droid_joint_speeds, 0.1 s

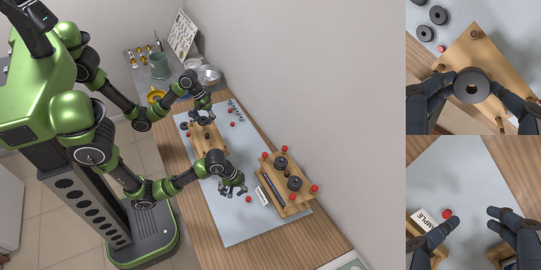R joints 14 5 121 -12 -87 -165, 500 -350 130, 0 0 -100, -85 53 0, 41, tips 0 -30 146, 12 29 147, -12 28 146. L joints -20 21 117 20 -103 158, 524 21 228, -1 1 -100, 61 -80 -1, 48, tips 0 32 144, 12 -32 146, -12 -34 147. Torso joints 616. Base. Camera 230 -763 1085, 22 61 -76, 92 -38 -4

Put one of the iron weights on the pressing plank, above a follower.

[0.00, 0.00, 0.00, 0.00, 0.00, 0.00, 0.67, 0.000, 0.000, 0.000, 0.000, 0.000, 0.000, 0.000, 0.000, 0.000, 0.00, 0.00, 0.00, 0.00, 0.00, 0.00, 0.73, 0.000, 0.000, 0.000, 0.000, 0.000, 0.000, 0.000, 0.000, 0.000, 0.000, 0.000, 0.000, 0.00]
